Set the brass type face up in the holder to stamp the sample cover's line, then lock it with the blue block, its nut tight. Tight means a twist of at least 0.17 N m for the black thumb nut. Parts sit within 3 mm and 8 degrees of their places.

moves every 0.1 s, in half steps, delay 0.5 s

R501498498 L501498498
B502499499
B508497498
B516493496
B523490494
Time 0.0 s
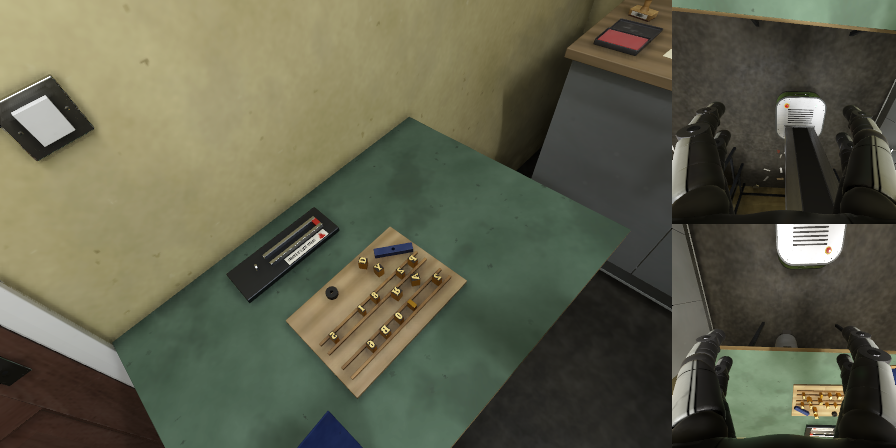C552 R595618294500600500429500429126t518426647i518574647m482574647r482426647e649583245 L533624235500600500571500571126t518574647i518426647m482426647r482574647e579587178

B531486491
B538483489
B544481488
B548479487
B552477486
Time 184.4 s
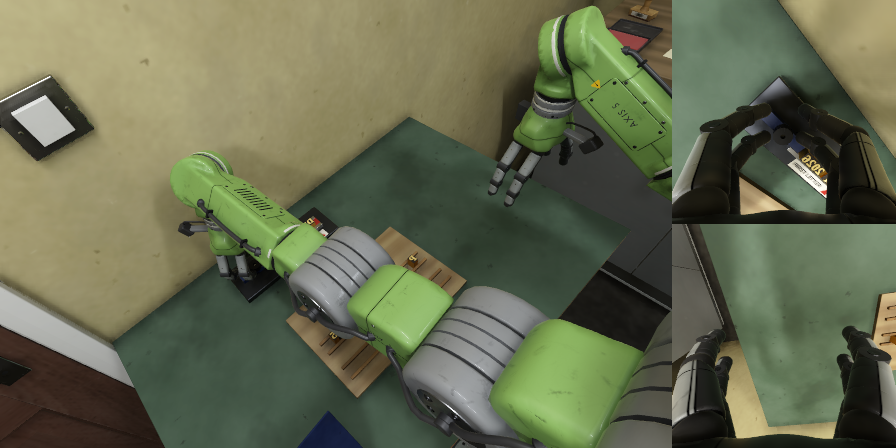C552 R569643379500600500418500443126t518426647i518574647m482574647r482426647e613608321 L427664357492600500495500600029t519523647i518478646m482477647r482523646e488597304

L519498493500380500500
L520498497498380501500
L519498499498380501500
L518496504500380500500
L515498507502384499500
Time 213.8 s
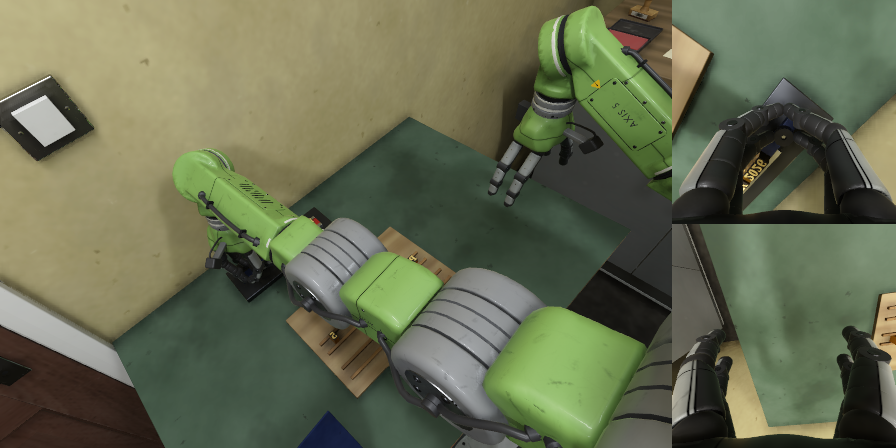C552 R569643379500600500418500443126t518426647i518574647m482574647r482426647e613608321 L430665353498599488403501524000t519505647i518492647m482482647r482519647e487596306

L499496503502538499500
L500496500502526499500
L502496499
L502496499501506502500
hold
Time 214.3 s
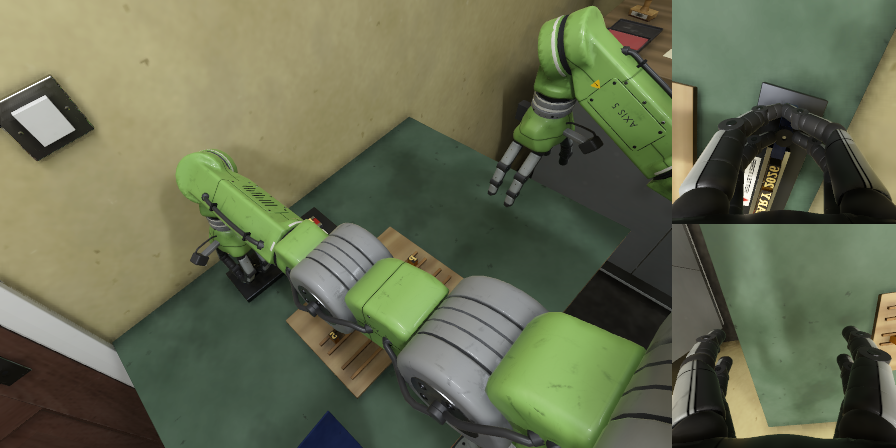C552 R569643379500600500418500443126t518426647i518574647m482574647r482426647e613608321 L428665353493599490418501557000t519502645i518493646m482484646r482517646e488597305

hold
Lt500475483i500536474m500538477r500461477
Lt500485490i500525484m500529485r500470485
Lt500505498i500502496m500509496r500490496
Lt500519501i500484501m500493500r500505500
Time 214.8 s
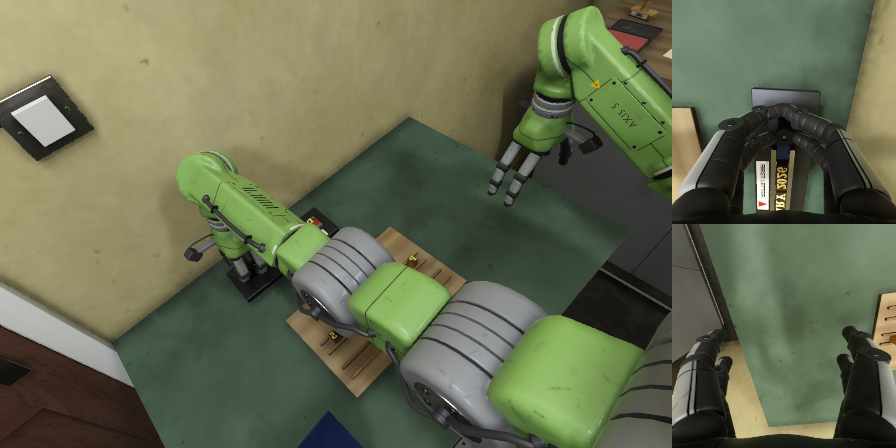C552 R569643379500600500418500443126t518426647i518574647m482574647r482426647e613608321 L428665354491599492433500574000t519502645i518493646m482484646r482517646e489598305

Lt500519502i500482502m500492501r500507501
Lm500492501r500507501
Lr500504500
Li500497500m500499500
hold
hold
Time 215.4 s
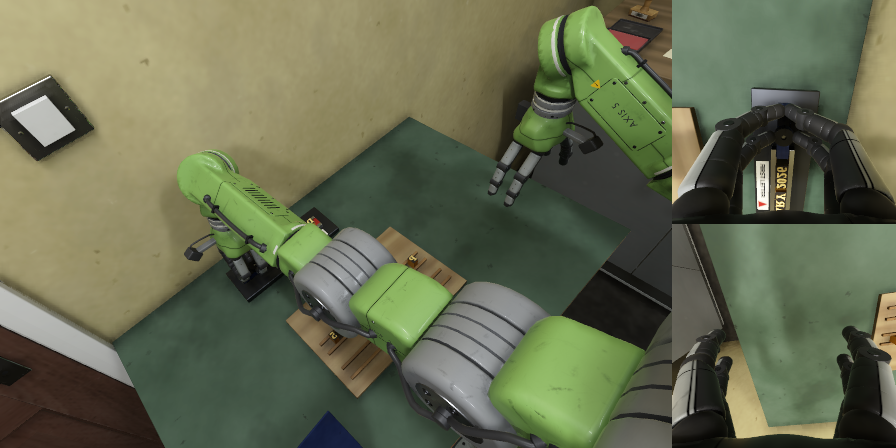C552 R569643379500600500418500443126t518426647i518574647m482574647r482426647e613608321 L428665354491599492433500575000t519507645i518494644m482483646r482518646e489598305

L504492499t500505500i500495500m500496500r500504500
L504482499t500511499i500489500m500490499r500510500
L504468499t500515499i500485500m500485499r500515500
L501456497501500497500t500512500i500488500m500488500
L501444497
L501436497502500495500
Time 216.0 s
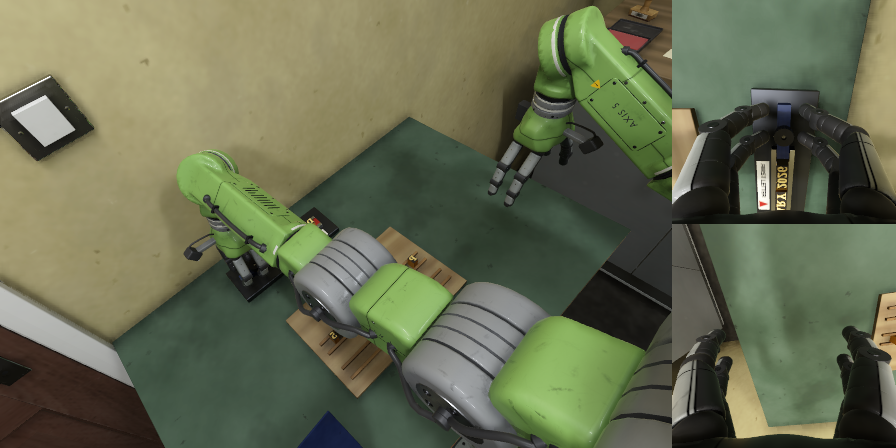C552 R569643379500600500418500443126t518426647i518574647m482574647r482426647e613608321 L428665354491599492434500575032t519524647i518476647m482475647r482525646e489598305

L501434497504500494500
L501434497505500492500
L502442495505500492500
L501448496505500492500
L501464497506500493500
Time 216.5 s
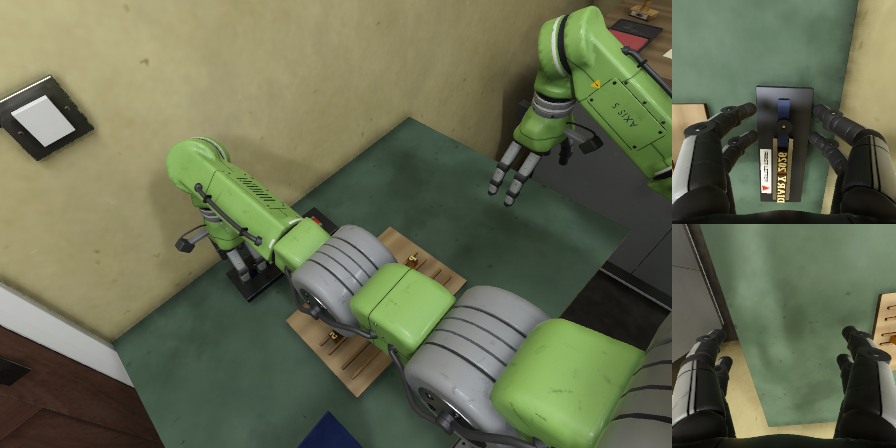C552 R569643379500600500418500443126t518426647i518574647m482574647r482426647e613608321 L428656354492599493434500576064t519540647i518460647m482460647r482540646e488596304

L502476499
L502488499501500497500
hold
hold
L503500497
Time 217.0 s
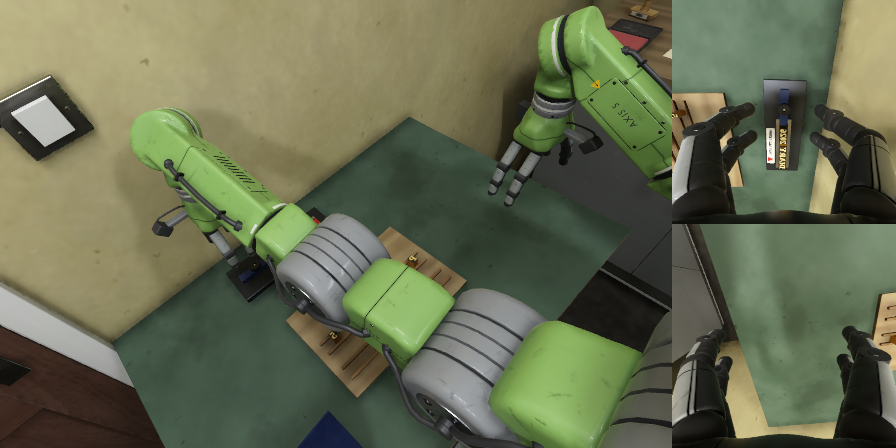C552 R569643379500600500418500443126t518426647i518574647m482574647r482426647e613608321 L428641354498600498435500576065t519541647i518460647m482460647r482540646e486589303

hold
hold
hold
hold
hold
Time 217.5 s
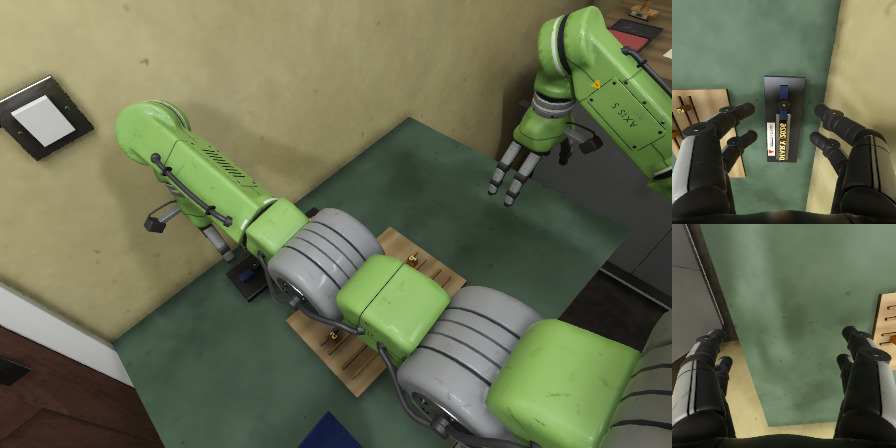C552 R569643379500600500418500443126t518426647i518574647m482574647r482426647e613608321 L427638354500600500435500576065t519541647i518460647m482460647r482540646e485587303

hold
hold
hold
hold
hold
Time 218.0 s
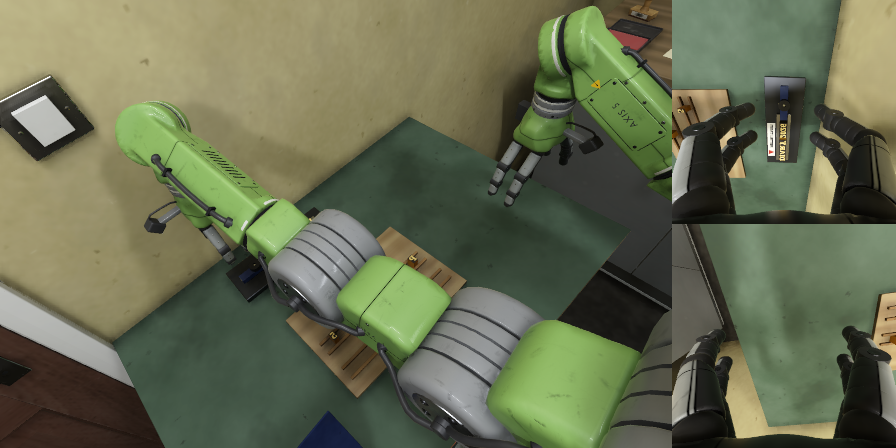C552 R569643379500600500418500443126t518426647i518574647m482574647r482426647e613608321 L427638354500600500435500576065t519541647i518460647m482460647r482540646e485587303

hold
hold
hold
hold
hold
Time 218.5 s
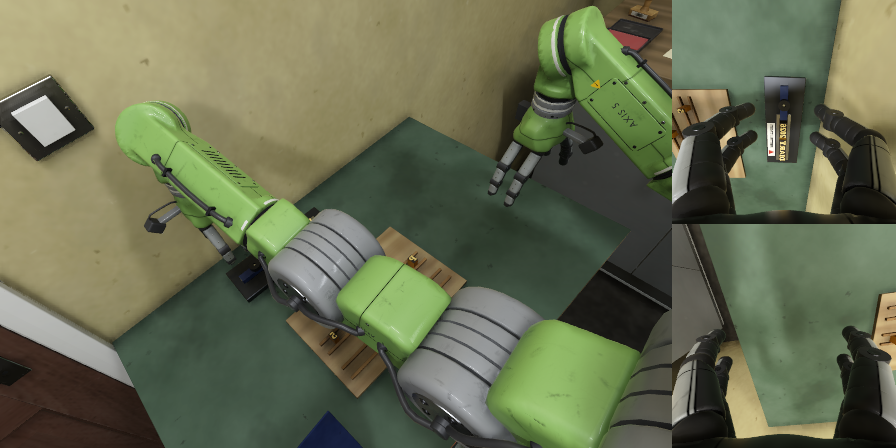C552 R569643379500600500418500443126t518426647i518574647m482574647r482426647e613608321 L427638354500600500435500576065t519541647i518460647m482460647r482540646e485587303

done
